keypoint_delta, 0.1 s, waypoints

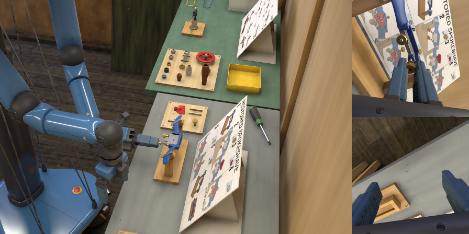R -147 1026 862, 0 100 0, 49 0 87, 94. L -28 1055 1095, 98 0 -19, -9 -87 -49, 15. Base. Camera 1157, 3 65 76, 100 -4 0

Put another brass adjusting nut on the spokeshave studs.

R500500500 L507500499500506502499496497 B500500500
